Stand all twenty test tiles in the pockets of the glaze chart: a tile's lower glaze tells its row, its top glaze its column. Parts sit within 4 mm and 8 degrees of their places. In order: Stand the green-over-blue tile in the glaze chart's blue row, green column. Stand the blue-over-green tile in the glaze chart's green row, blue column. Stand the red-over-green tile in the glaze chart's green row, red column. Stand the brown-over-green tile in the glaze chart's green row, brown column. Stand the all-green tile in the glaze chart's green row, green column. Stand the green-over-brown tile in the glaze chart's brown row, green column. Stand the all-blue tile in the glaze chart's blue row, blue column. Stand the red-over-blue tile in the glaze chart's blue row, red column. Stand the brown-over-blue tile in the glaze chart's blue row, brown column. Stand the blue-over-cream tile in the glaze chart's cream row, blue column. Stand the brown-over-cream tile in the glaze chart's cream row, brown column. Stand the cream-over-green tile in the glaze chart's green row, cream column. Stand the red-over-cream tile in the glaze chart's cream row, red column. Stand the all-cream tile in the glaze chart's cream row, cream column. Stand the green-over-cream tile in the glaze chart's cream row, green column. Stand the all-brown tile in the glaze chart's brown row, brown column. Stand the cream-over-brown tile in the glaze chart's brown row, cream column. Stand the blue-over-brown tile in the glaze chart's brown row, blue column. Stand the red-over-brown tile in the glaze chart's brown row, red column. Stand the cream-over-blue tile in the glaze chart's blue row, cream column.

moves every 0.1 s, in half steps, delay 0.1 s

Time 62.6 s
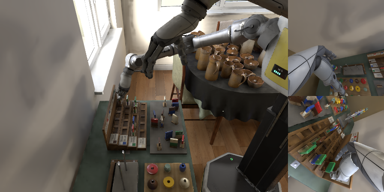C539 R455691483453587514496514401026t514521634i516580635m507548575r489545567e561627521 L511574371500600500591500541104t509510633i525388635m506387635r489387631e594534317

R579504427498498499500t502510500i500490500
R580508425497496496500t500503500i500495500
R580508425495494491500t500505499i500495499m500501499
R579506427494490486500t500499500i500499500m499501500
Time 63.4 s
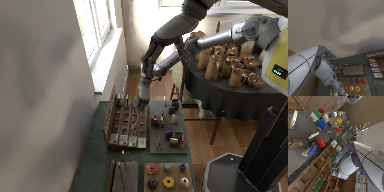C539 R487693454463593506506509401010t515532634i517569635m506547580r489544571e571633527 L511574371500600500591500541104t509510633i525388635m506387635r489387631e594534318

R578506426494484475500t500500501i500499500m501500500r500500501
R578506426493486477500t500501500i500499500
R578506426496486476500t500506499i501494499m500500498r500500499
R578506426496484476500t500501500i499501500m499500500r500499500
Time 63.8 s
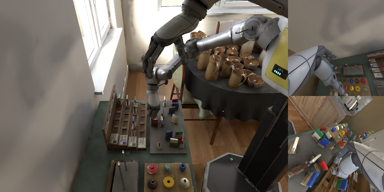C539 R504695438479598499518503402007t516533634i517566635m507547580r489544572e570636523 L511574371500600500591500541104t509510633i525388635m506387635r489387631e594534318

R574506429498484477500t500499501r500499500
R569506435497486479500i499505501r500500501
R555502446497490483500
R540502464499494488500
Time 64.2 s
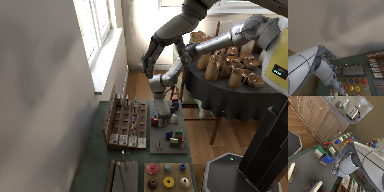C539 R520697424495600496529497404006t516534634i517566635m506547580r489543571e567640516 L511574371500600500591500541104t509510633i525388635m506387635r489387631e594534318

R523500480501496494500
hold
hold
hold
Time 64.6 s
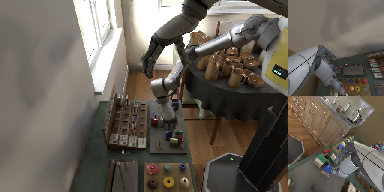C539 R525698419501600496532496405007t516534635i517566635m506547580r489543572e566641513 L511574371500600500591500541104t509510633i525388635m506387635r489387631e594534318

hold
hold
R503500499
hold
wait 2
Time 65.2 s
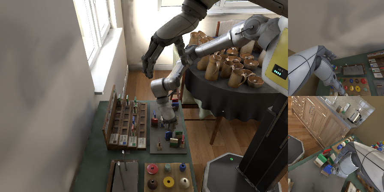C539 R525698419501600496532496405007t516534635i517566635m506547580r489543572e566641513 L511574371500600500591500541104t509510633i525388635m506387635r489387631e594534318

R501508498
R499518497498502499500t501503500i500499500
R499526497t501506500i500496500
R501528498t501506500
R501524498t501506500i500496500
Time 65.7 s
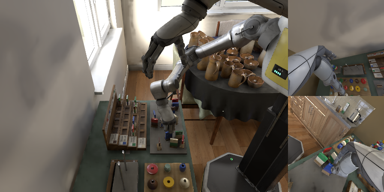C539 R525703418502600495531495405002t516538635i517564635m506547580r489543572e567644512 L511574371500600500591500541104t509510633i525388635m506387635r489387631e594534318

R502516501t501505500i501496500
R503510499t500501500i500499500
R503506499t501506498i501494498m500500499r500500499
Rt501511496i502489496m501500496r500500497
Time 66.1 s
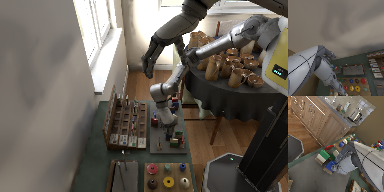C539 R525706418502600495531495405000t517541635i517563636m506547580r489543572e567645511 L511574371500600500591500541104t509510633i525388635m506387635r489387631e594534318

R503500499t501515494i502486494
Rt501514495i502487495m500500497r500500497
Rt501515495i502486495m500500497r500500497
R503496499t501515495m500500497r500500497
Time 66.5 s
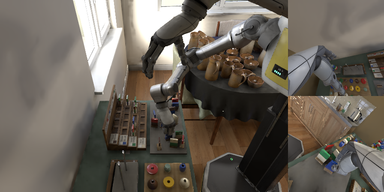C539 R524706418502600495531495405000t517542634i517561635m507548576r489543568e567645511 L511574371500600500591500541104t509510633i525388635m506387635r489387631e594534318

R503490499500506500500t501515495m500500497r500500497e505506498
R501480498500516500500t501515495m500500497r500501497
R494464504500530500500t501515495m500500497r500501497
R480452508502544501500t501515495m500500497r500501497
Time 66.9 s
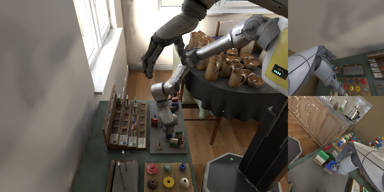C539 R524704418502600495523495403000t517542634i517561635m507548572r489544564e569645512 L511574371500600500591500541104t509510633i525388635m506387635r489387631e594534318

R459450516500556500500t501515495m500500497
R440456522499562502500t501515495m500501497r500501498
R424462528499564502500t501514495
R418466532500564500500t501514495r500502499
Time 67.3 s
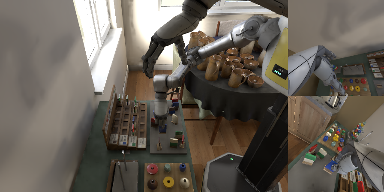C539 R514694422500600495483495402000t517542634i517561635m507549568r489545561e573645516 L511574371500600500591500541104t509510633i525388635m506387635r489387631e594534318

R414468532500564500500t501514495e504522478
R414468532501564503500t501515495e499526466
R414468532501564503500t501515495e492524461
R414468532502564501500t501514495e485522453
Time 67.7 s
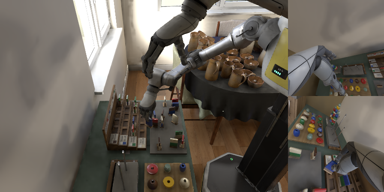C539 R495688429498600495440495420000t517542634i517561635m507549568r489547560e574649513 L511574371500600500591500541104t509510633i525388635m506387635r489387631e594534318

R414468532502564501500t501514495
R414470532502564501500t501514495
R415478530503564504500t501514495
R420492528503564504500t501514495
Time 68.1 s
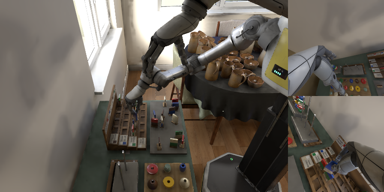C539 R474682437496600496408495461000t517542634i517561635m507549568r489547560e568653500 L511574371500600500591500541104t509510633i525388635m506387635r489387631e594534318

R436520522502560501500t501514495
R452548517502554501500t501514495
R474560508504538502500t501514495
R493554501504522502500t501514495
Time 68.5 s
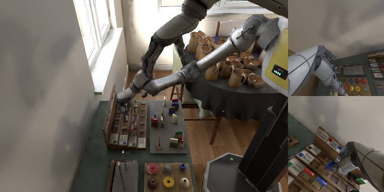C539 R463690441496600498400496497000t517542634i517561635m507549568r489547560e566657487 L511574371500600500591500541104t509510633i525388635m506387635r489387631e594534318

R504540497502512501500t501514495
R505524498t501514495
R503510499t501514495
R503502499t501514495
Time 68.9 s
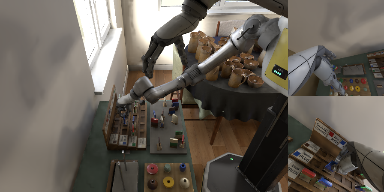C539 R463696441496600499400496503000t517542634i517561635m507549568r489547560e567658484 L511574371500600500591500541104t509510633i525388635m506387635r489387631e594534318

R503498499501500503500t501514495
Rt501514495
Rt501514495
Rt501514495
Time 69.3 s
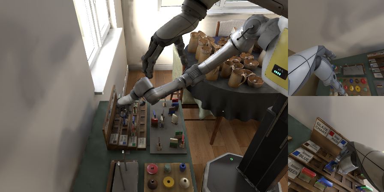C539 R463696441494600499400494503000t517542634i517561635m507549568r489547560e568659484 L511574371500600500591500541104t509510633i525388635m506387635r489387631e594534318

Rt501514495
R503496499t501514495
R503494499t501514495
Rt501514495
Rt501514495
Rt501514495
Rt501514495
R503498499t501514495
R505502498501500498500t501514495
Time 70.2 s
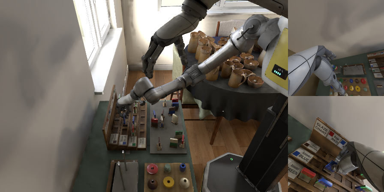C539 R463696441494600499400494503000t517542634i517561635m507549568r489547560e568659484 L511574371500600500591500541104t509510633i525388635m506387635r489387631e594534318

R505504498t501514495
R503504499t501514495
R503506499t501514495
R503506499t501514495
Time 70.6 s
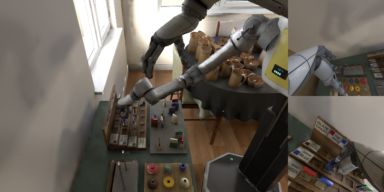C539 R463698441495600500400495503000t517542634i517561635m507549568r489547560e568659484 L511574371500600500591500541104t509510633i525388635m506387635r489387631e594534318

R504508500t500507498i501493498
R504506500t500501500i500499500
R503504499t500499500i500501500
hold
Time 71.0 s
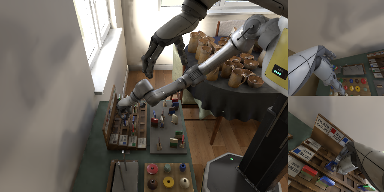C539 R463700441495600500400495503000t517541635i517562636m507549568r489547560e568659484 L511574371500600500591500541104t509510633i525388635m506387635r489387631e594534318

Rt500499500i500501500
Ri500501500
R503498499t499495499i499505499m500500501
Rt499493499i499505500m500501504r500498505
Rt499495499m500498507r500497507
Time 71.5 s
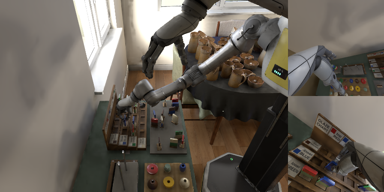C539 R463700441495600500400495503004t516537634i517565635m507549568r489547561e568659484 L511574371500600500591500541104t509510633i525388635m506387635r489387631e594534318

Ri500501500m500498508r500497507
R503494499i500499500r500499506
R503492499m499501504
R503482499m499500502
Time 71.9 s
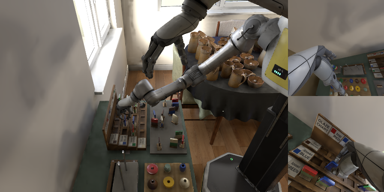C539 R463700441495600500400495503007t516534634i517568635m507547577r489543570e568659484 L511574371500600500591500541104t509510633i525388635m506387635r489387631e594534318

R503470499t500499501i500499500m500500503r500500501
R506444501500498500500t499500500i500498499
R512418503500496500500t500505499i501493498m501500500r500500499e482480523
R531416515500484500500t500501500i500500501m500500501r500500501
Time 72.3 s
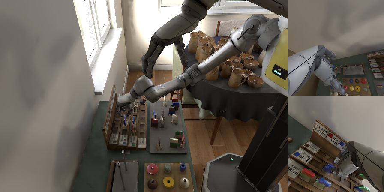C539 R464691441495600499400495502007t516533634i517566635m507547580r489544571e567658485 L511574371500600500591500541104t509510633i525388635m506387635r489387631e594534318

R553434528500468500500i500502501r500500501
R577466544500454500500r500500501
R592496553501444498500
R600516555501438498500
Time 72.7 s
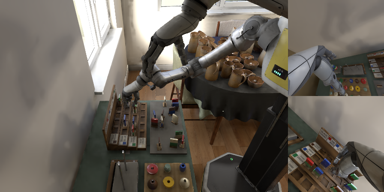C539 R475681448494600499403494477006t516534634i517566636m507547581r489544572e571656500 L511574371500600500591500541104t509510633i525388635m506387635r489387631e594534318

R601522553499438497500
R600524555499438497500
R598526554498438499500
R600526555498438499500
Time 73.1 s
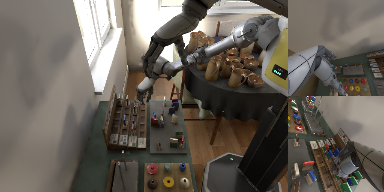C539 R495685459496600497422495437006t516534634i517566636m507547581r489544572e587649524 L511574371500600500591500541104t509510633i525388635m506387635r489387631e594535318

R600526555499440497500
R600524555499440497500e538422569
R599526557499438497500e533428556
R598526554499438497500
